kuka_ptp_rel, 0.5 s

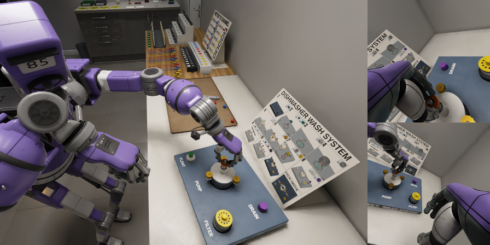R joints 152 70 -83 125 92 -94 56, 421 -239 332, 0 0 -100, 100 0 0, 39, tips 15 20 125, 24 74 126, 6 74 126, -10 40 66. L joints 120 6 -87 55 69 -63 38, 689 -44 159, 0 0 -100, -96 27 0, 23, tips 15 -24 125, 24 -62 125, 6 -62 125, -10 -42 56. Torso joints 408. Base. Camera 583 -484 730, -8 74 -66, 99 10 -1

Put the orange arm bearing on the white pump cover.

R: PTP_REL {A1 -0.11, A2 0.04, A3 -0.08, A4 0.08, A5 -0.09, A6 0.10, A7 0.03}
R: GRIP(39.9)
L: PTP_REL {A1 -1.06, A2 0.26, A3 -2.66, A4 0.50, A5 0.11, A6 2.57, A7 1.39}
L: GRIP(8.8)
